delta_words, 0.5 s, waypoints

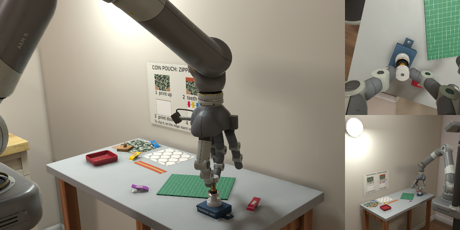R 78 377 948, 0 100 1, 48 0 88, 19, tips 0 -23 175, 30 101 174, 0 20 177, -30 99 175. Base. Camera 476, -1 23 97, 100 6 0

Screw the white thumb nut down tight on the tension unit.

R right 1 near 1 cw 59 close 14t500510496i500498501m500486495r500499501 B501500500
